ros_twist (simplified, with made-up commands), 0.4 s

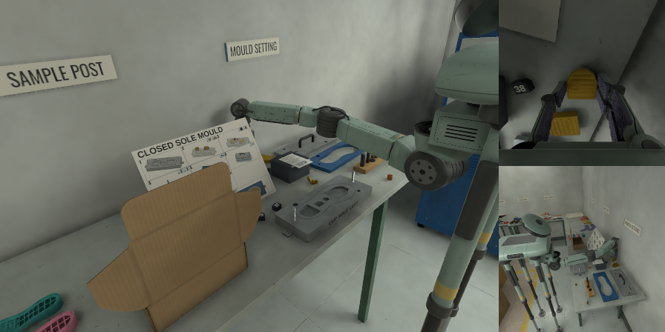R 898 139 28, 0 0 -100, 96 26 0, 51. Base. Camera 29 760 531, 72 -53 -44, -62 -78 -9

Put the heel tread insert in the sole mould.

twist: {linear: {x: -0.031, y: -0.062, z: 0.129}, angular: {x: 0.00, y: 0.00, z: -0.14}}
gripper: {position: 0.040}
cmd_vel: {linear: {x: 0.000, y: 0.000}, angular: {z: 0.000}}
